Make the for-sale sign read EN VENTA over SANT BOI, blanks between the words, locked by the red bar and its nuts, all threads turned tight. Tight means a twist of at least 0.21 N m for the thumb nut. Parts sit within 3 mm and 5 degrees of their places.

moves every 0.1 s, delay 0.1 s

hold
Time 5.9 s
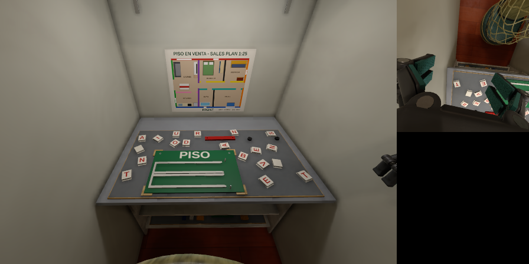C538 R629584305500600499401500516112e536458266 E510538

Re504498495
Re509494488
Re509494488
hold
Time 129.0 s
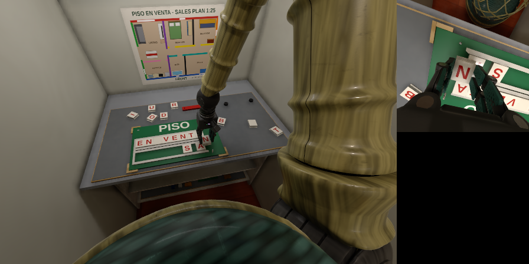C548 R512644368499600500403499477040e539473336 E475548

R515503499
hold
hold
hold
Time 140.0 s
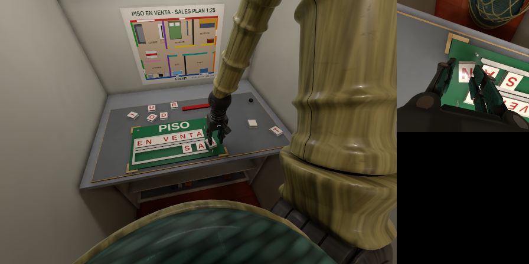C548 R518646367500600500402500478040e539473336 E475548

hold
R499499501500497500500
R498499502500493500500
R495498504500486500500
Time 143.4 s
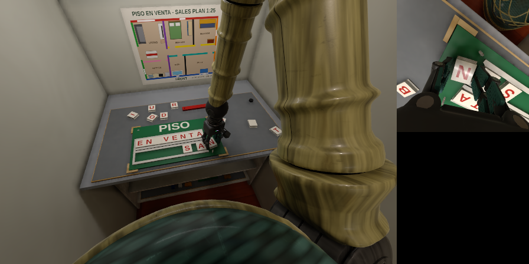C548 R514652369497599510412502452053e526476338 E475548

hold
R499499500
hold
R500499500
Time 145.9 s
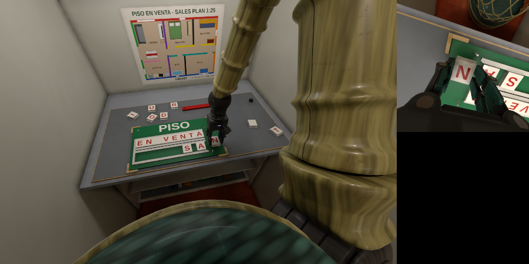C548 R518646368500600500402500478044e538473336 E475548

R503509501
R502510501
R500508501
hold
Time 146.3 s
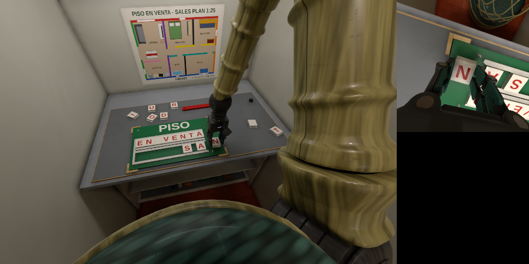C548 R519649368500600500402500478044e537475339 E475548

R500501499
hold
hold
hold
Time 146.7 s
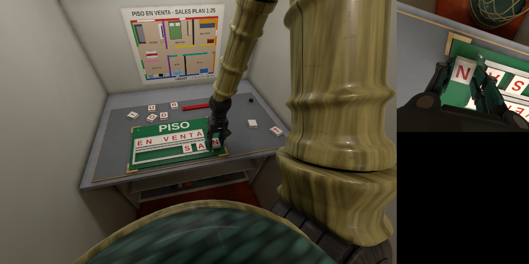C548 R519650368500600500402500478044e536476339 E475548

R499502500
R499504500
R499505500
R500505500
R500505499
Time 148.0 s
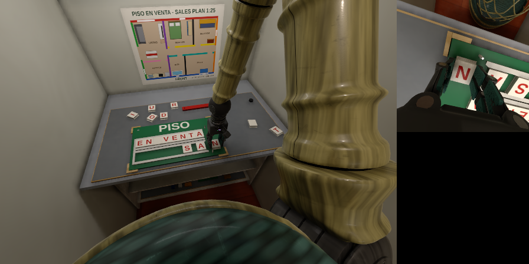C548 R519653368500600500402500478044e535478341 E475548

R500500500499500500513
hold
R500500500500500500500
hold
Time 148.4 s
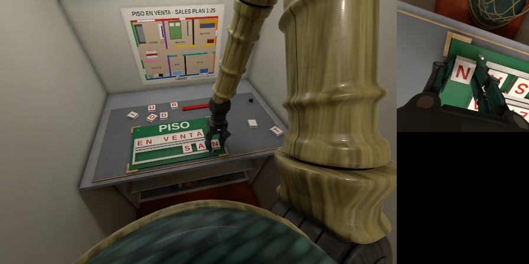C548 R519653368500600500402500478057e535478342 E475548

R499497499
R500493500
R501488500
R502483498
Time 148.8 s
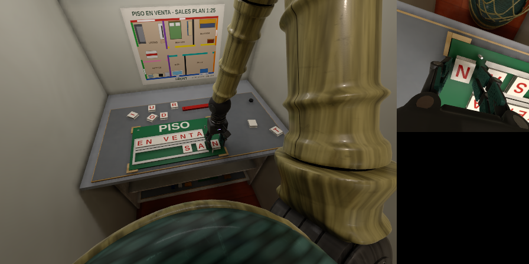C548 R519651368500600500402500478057e537476340 E475548

R502482497
R503487497
R503492498
hold
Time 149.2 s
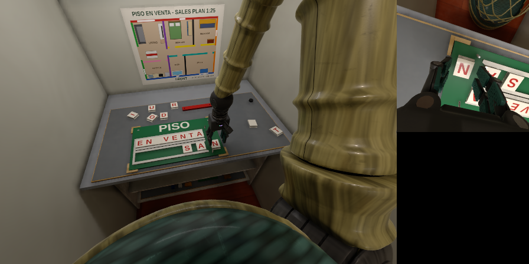C548 R521645367500600500402500478057e541471335 E475548

hold
hold
hold
R498504501500500500496
R497509501
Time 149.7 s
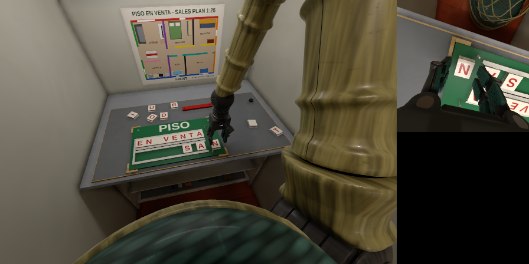C548 R521644367500600500402500478057e541472335 E475548

R496510502
R496509502
R498508501
R499507500
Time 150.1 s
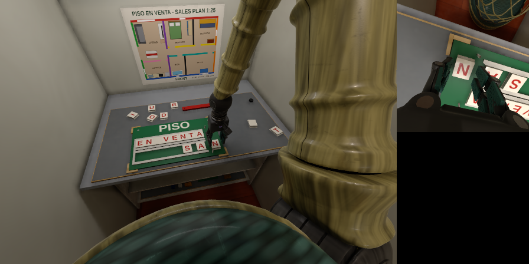C548 R519649368500600500402500478053e537475339 E475548

R500505499
hold
hold
R500499500
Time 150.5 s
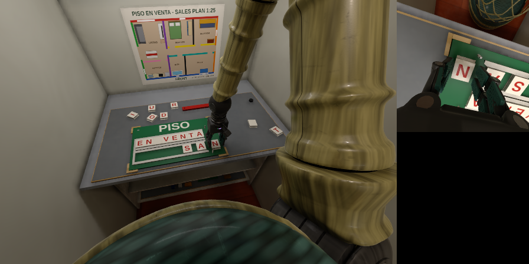C548 R519650368500600500402500478053e536476340 E475548

hold
hold
R499501500
R499503500
R500505500
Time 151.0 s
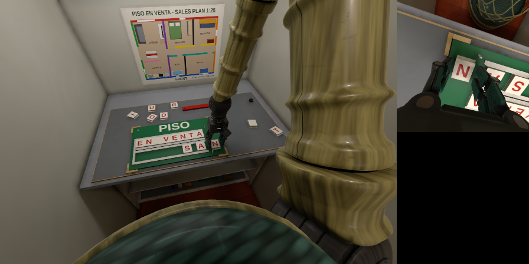C548 R519651368500600500402500478053e536476340 E475548

R500506500
R500505499
R499503499
hold
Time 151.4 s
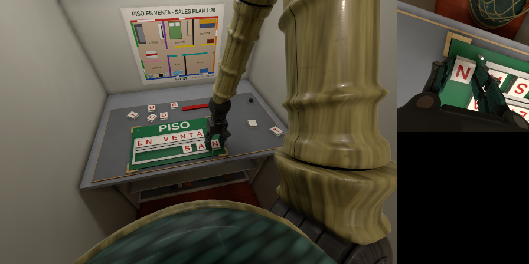C548 R519653368500600500402500478053e535478342 E475548

R500500500
hold
R500500500500500500487
hold
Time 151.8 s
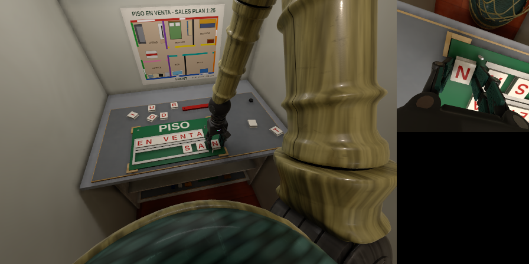C548 R519653368500600500402500478053e535478342 E475548

hold
hold
R500499500
R500495500
R500491499
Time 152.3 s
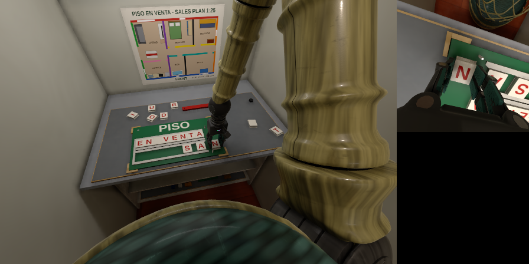C548 R519653368500600500402500478044e535477341 E475548

R499486499
R498483499
R497486500
R497492500
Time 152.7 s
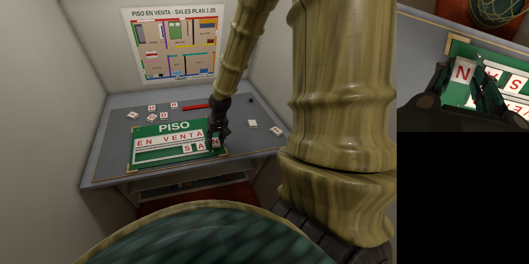C548 R519647368500600500402500478044e538473337 E475548

hold
hold
hold
hold
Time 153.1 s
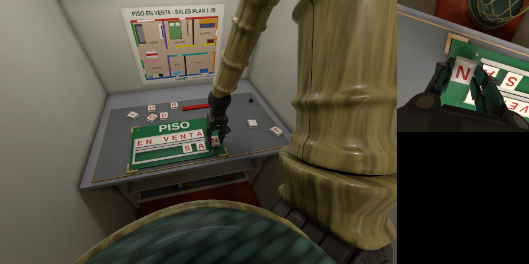C548 R518646368500600500402500478044e538473336 E475548

R499505499
R499511499
R499514500
R498514500
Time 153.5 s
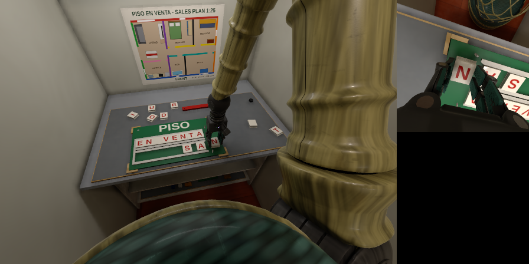C548 R518650367500600500402500478044e536475339 E475548

R497511499
R497508499
R495504499
R492502498
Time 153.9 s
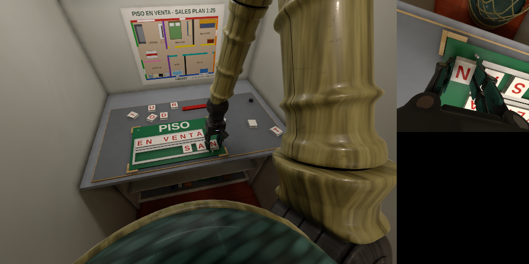C548 R516653367500600500402500478044e532478342 E475548

R487501497
R483501496
R480501495
R478500495
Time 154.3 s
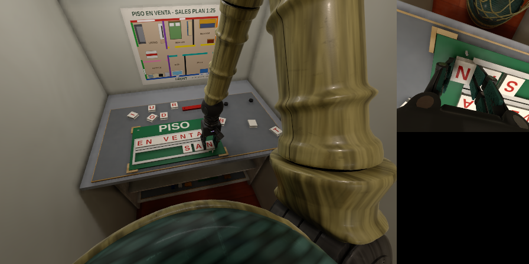C548 R510653366500600500402500478044e526478341 E475548

R477500495
R479500495
R485499497
R491499498500500500510
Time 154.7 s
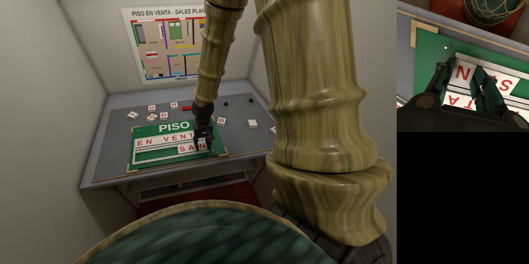C548 R502653364500600500402500478044e520478339 E475548

R496500499500500500507
hold
R499500500
hold
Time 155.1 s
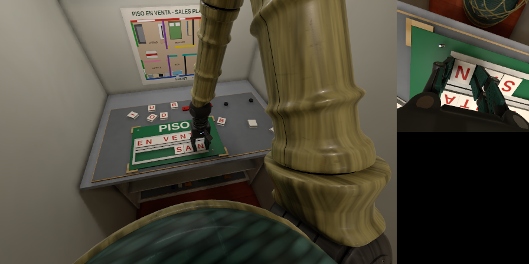C548 R500653364500600500402500478051e519478338 E475548

hold
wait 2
R500494500
R501488500
R503481500
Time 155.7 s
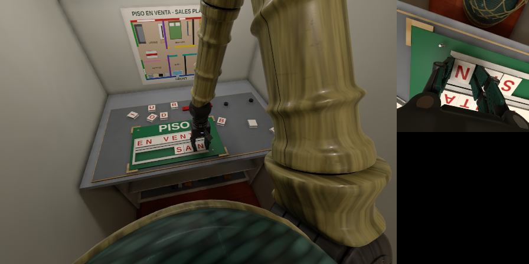C548 R500652364500600500402500478051e520477337 E475548

R507478501500500500506e524485488
R518479504500499500500e533486491
R530484508500498500500e537489494
R543491512500498500500e542495499
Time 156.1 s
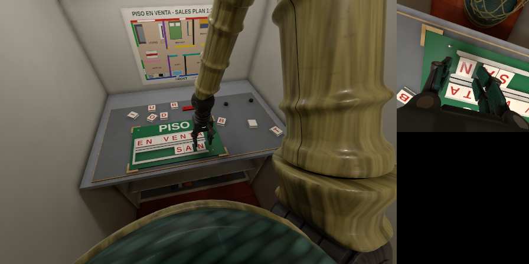C548 R506643365500600500403500477057e533471333 E475548

R552497514500498500500e547499503
R558500516500497500500e549502504
R560500516500497500500
R560500516500497499500
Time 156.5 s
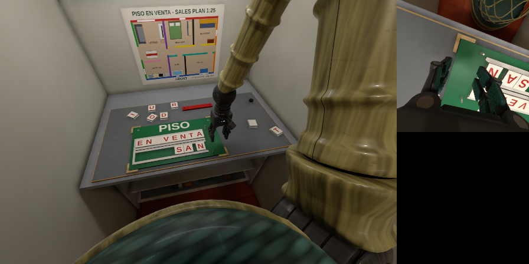C548 R529642372499600500404499473057e556471334 E475548

R559499516500497499500
R559499517
R560500516500498499500
R560500517500497499500e551510492
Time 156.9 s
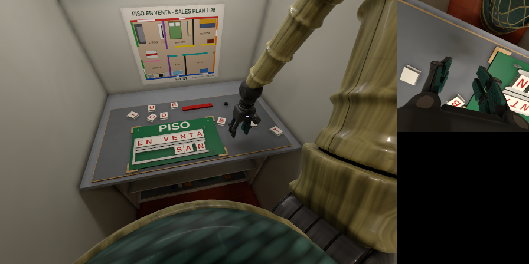C548 R554641379499600500405499470057e579474332 E475548

R560499517500497499500e551511489
R560499517501497499500e547512488
R560500517501497499500e544514487
R558501517500498499500
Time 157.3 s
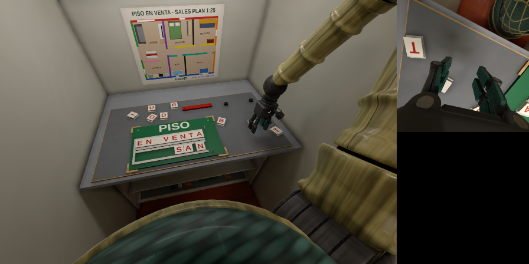C548 R580642386499600500406499466057e602480327 E475548

R556502516500498499500e526512495
R547503514500498499500e512507501
R536503511501498499500e502505505
R522503507e498503505
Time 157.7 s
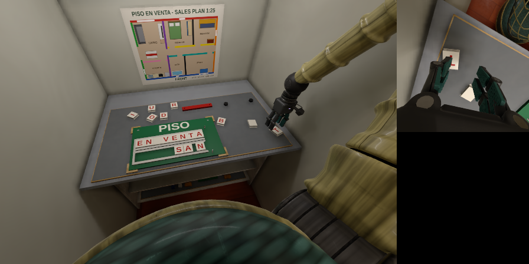C548 R602644392499600499407499463057e611485325 E475548

R511501503
R503500501
hold
hold
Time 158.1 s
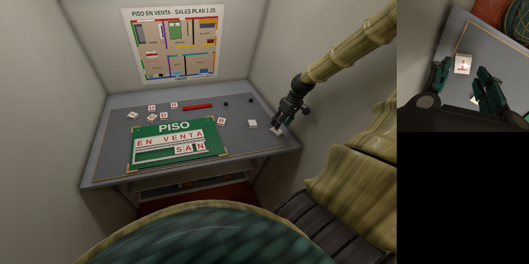C548 R607644394499600500407500462057e611486326 E475548

hold
hold
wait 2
R499499499
hold
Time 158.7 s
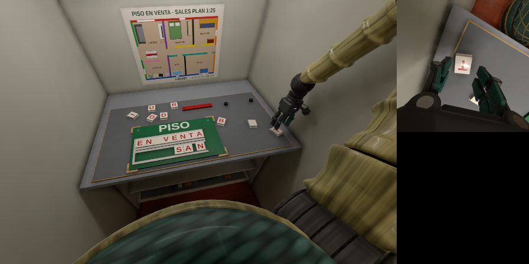C548 R607644394500600500407500462057e610485326 E475548

hold
R499499500
hold
Re493498503
Re482495508
Re475493512
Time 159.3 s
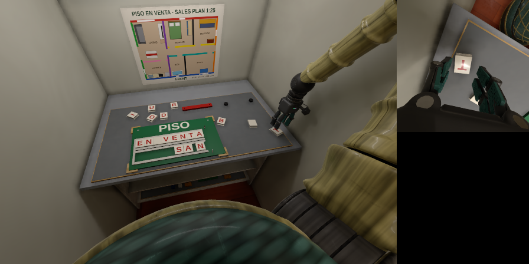C548 R606644394500600500407500462057e607484328 E475548

Re473493513
Re474494512
Re475495511
R499499500e475496511
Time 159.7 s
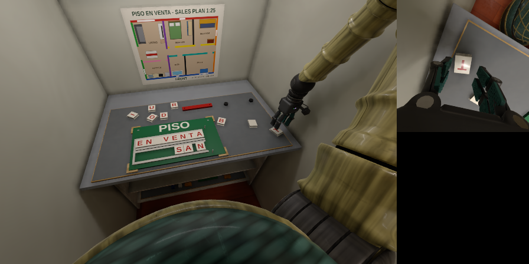C548 R607644394500600500407500462057e596482333 E475548

Re475497511
Re481498508
hold
hold
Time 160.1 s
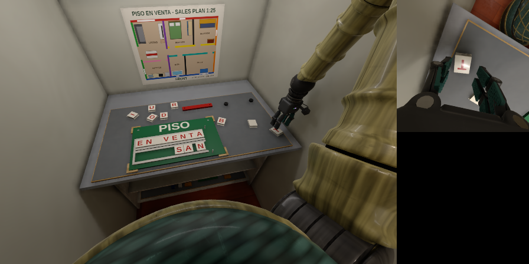C548 R607644394500600500407500462057e588481336 E475548

R500501500500499500500
R499504500500497500500
R499508500500495500500
R500512499500492500500
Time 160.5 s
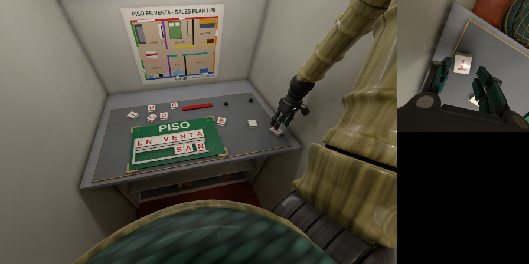C548 R607646394500600500409500458057e589482337 E475548

R500514499500491500500
R500514499500491500500
R499511500500494500500
R499507500500497500500
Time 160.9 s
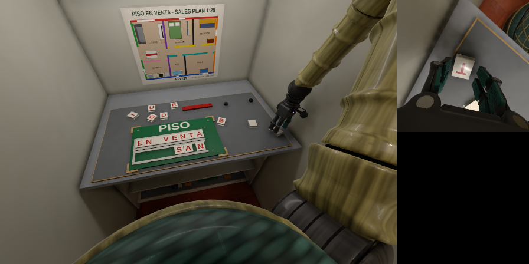C548 R607652394500600500415500448057e592486340 E475548

R499503500
hold
hold
R500494499
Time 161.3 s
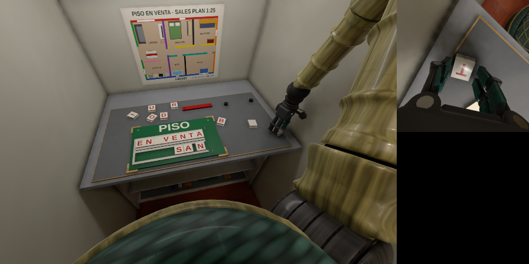C548 R607653394500600500415500447057e593487340 E475548

R500487499
R500477498
R501470497500500500540
R503466493500500500540
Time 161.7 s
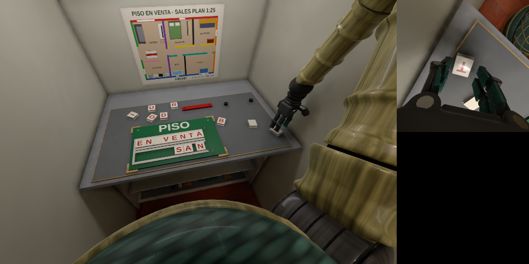C548 R607644393500600500415500447060e592481334 E475548

R504465491500500500540
R505467490
R506471490
R504480493
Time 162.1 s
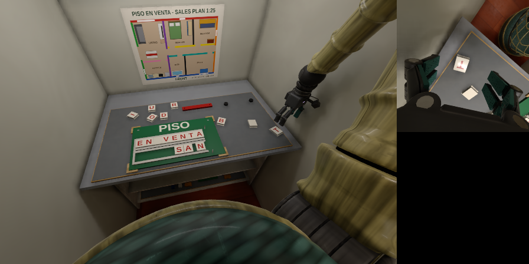C548 R609630390500600500415500447100e591472323 E475548

R502489496
R500496499
hold
hold
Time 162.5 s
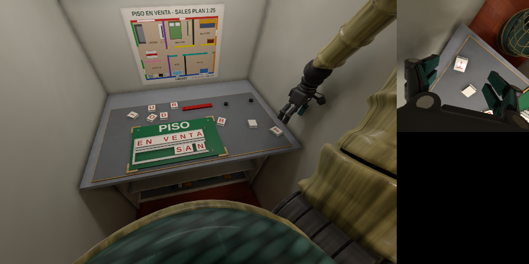C548 R610627389500600500415500447100e591471320 E475548

hold
R496534508500499500460
R492570516500499500460
R494570516500500500460
R498535509500500500468
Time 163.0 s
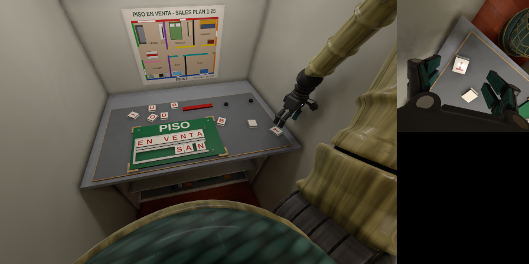C548 R608646392500600499416499446076e593484337 E475548

R498508499
R496506495
R494511497501500499500
R494509500
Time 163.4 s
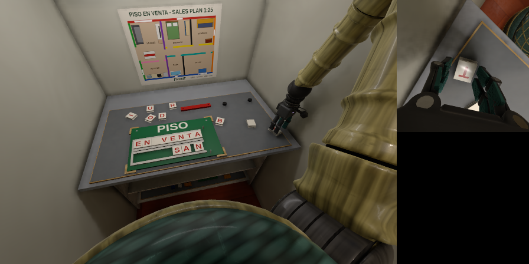C549 R605654392499600500416499446056e588486339 E475548

R497503499501500500484
R501501499
R504502500500500500500
hold
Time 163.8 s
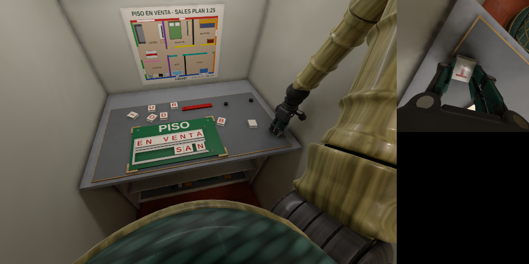C548 R607654394500600501416501446040e594488342 E475548

R503501502
R500494500
R498486499
R495478498500501500500
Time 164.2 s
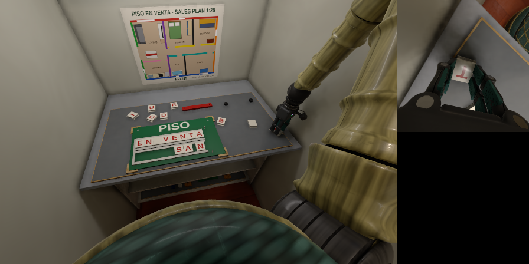C548 R607653393500600500416500446040e593486339 E475548

R487476496500502500500
R476480492500503500500
R464486489500504499500
R453493487500505499500
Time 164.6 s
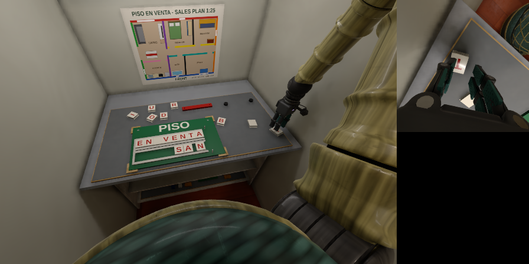C548 R600644391500600500414500449040e585478335 E475548

R446498485500506500500
R443500483500506501500
R443500483500506501500
R443499483500506500500
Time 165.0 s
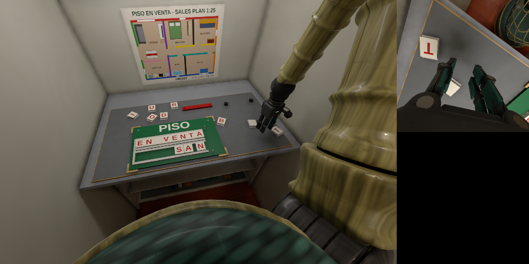C548 R577643385500600501410501457040e567474336 E475548

R443499483500506500500
R442500483500506501500
R443500484500506501500
R443500484499507501500
